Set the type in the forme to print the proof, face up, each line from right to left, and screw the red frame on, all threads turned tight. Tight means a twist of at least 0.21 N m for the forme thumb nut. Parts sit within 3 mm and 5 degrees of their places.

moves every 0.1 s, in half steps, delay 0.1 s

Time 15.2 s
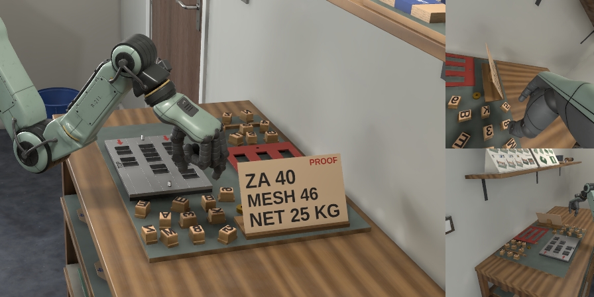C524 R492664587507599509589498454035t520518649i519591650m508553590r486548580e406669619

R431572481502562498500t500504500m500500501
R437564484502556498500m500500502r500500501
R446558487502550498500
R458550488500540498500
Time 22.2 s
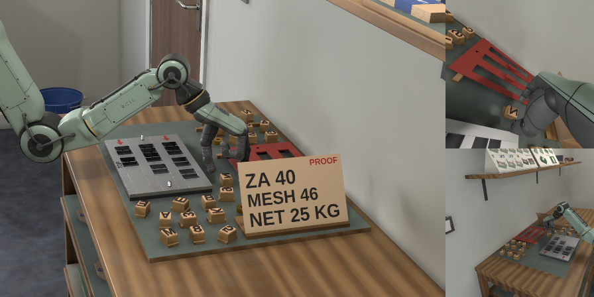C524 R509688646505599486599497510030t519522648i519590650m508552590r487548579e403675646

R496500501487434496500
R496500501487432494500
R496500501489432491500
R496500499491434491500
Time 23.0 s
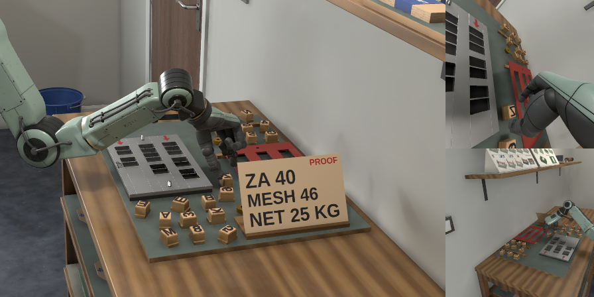C524 R509688646535593488542496591030t519522648i519590650m508552590r487548579e404674637

R497500494498434486500
R499500494498438488500
R499502494501446490500
R499502496501456492500
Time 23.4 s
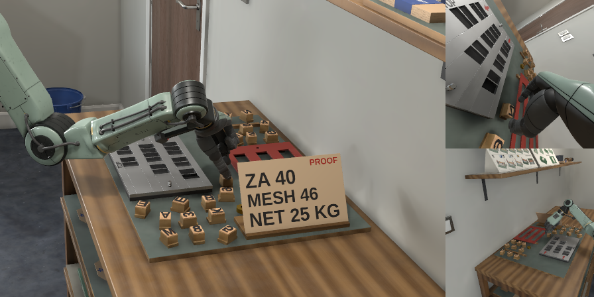C524 R509688646546588506495496600030t519522648i519590650m508552590r487548579e411669632

R500504498501472494500
R500504500500486498500
R500502500500494500500
R500502500
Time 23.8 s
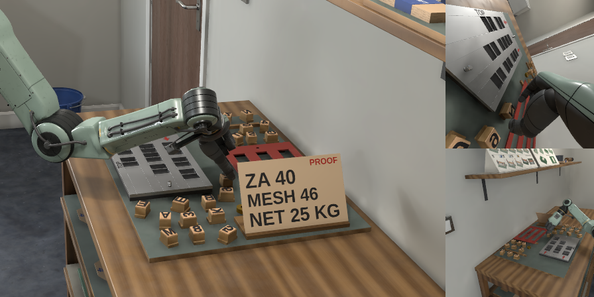C524 R509688646548587516476496597030t519522648i519590650m508552590r487548579e415666629

hold
R500500500500500500500
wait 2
R498512500498502500500t500503500i500497500
R496524499498504500500t500507500i500493500
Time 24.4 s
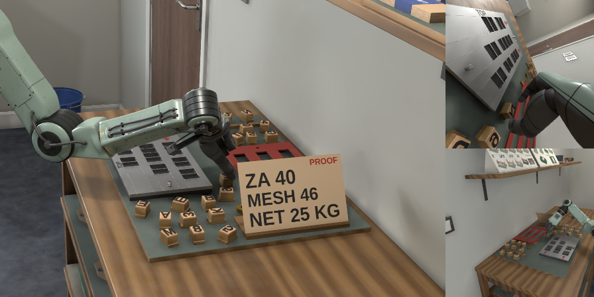C524 R509689646547587516475495597030t519522648i519590650m508552590r487548579e415666629

R496526501t500510500i501490500
R498518500500502500500t500507500
R500510500t501506499i501492499m500500499r500500499
R500506500t500498500i500499500m499500500r500500501
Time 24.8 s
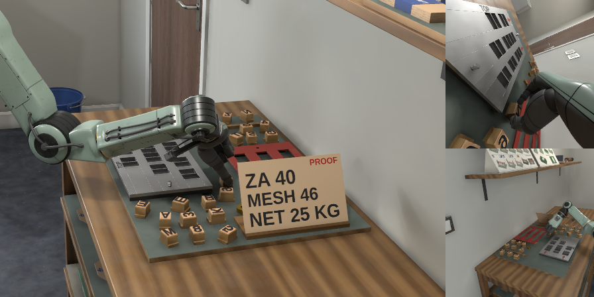C524 R508693646548587515477496597017t519531648i520581650m508552590r487548579e413667630

hold
Rt500509498i501490497m500500499r500500499
Rt502523494i503477493m501500496r500500496
Rt503531490i505471489
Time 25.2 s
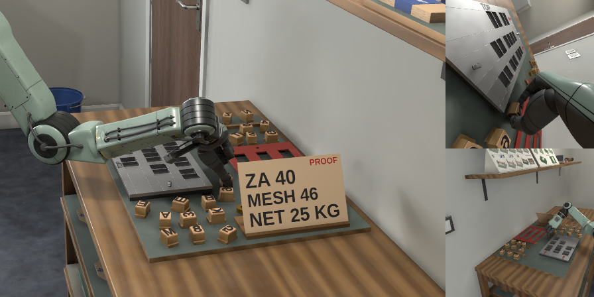C524 R508694646548587514478496597015t520531648i521578649m507552589r487548580e413668630

R500498500m500500496r500500496
R500486500m500500496r500500497
R500472500t503527491i504474490m500500496r500500497
R494460503500504500500t503525492i503476491m500500496r500501497
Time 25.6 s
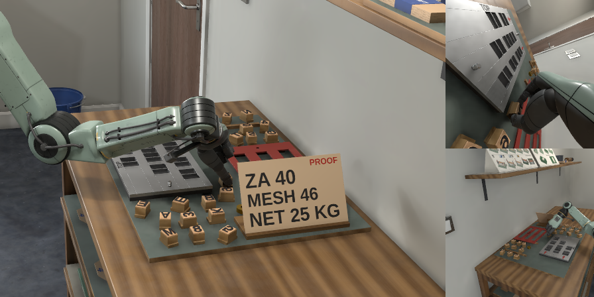C524 R508693646548587515478496597012t519534648i522576649m508552584r487548574e413667630

R485456508500510500500t503522494i503478493m500500496r500501497
R467468521500520500500t503520494i503480494m500500496r500501497
R450482531500532500500t502518495i502483495m500500497r500501497
R439490539500538500500t502516496i501484495m500501498
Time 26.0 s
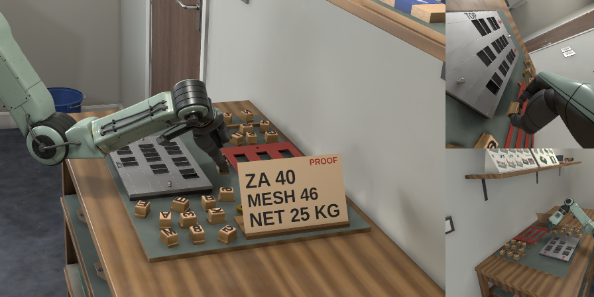C524 R505685648549587510486496599012t519534648i522576650m508552579r487549571e410670632

R433494544500542500500t502514497i502486496m500501498r500501498
R431496544500544500500t502514497m500501499r500502499
R424498547500548500500t502514497i502487497m500501499
R418498552500554500500t501513497
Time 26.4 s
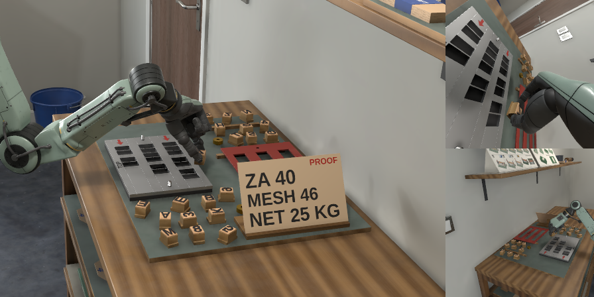C524 R490683656549587494518497598013t520533648i521577650m508553576r487551568e391680640

R422496549500552498500i501488497
R431494544500544498500t501511497i501489496
R439496539500540500500t501509498i501491497
R442498536500538500500t501507498i501492498
